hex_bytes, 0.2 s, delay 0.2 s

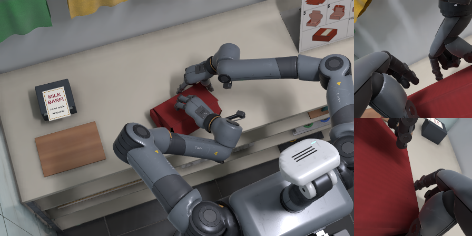R 175 1717 746, 5 100 -9, -100 5 -1, 72, tips 17 -13 122, 29 105 123, 6 44 75, -13 40 67. L 150 1646 640, -26 93 26, 66 37 -65, 77, tips 16 15 121, 26 -77 128, 6 -81 125, -15 -75 124. Base. Camera 1779, 6 94 34, 100 -6 0

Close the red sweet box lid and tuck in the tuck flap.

80080080080080080041B8008008008008008008008008008008008008037EF80280080080058880080080080080080080080F800800800800800800800
